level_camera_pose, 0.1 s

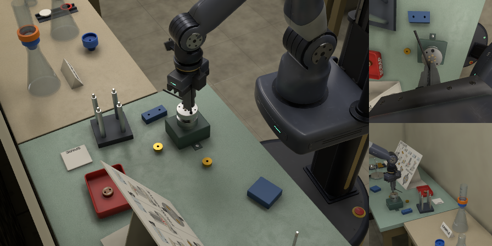R -5 874 921, 0 100 0, 63 0 77, 4. Base. Camera 1009, -1 72 70, 100 2 0
R499719480500600500563500577004 B500500500

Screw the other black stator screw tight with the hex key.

R499719480500600500578500563000
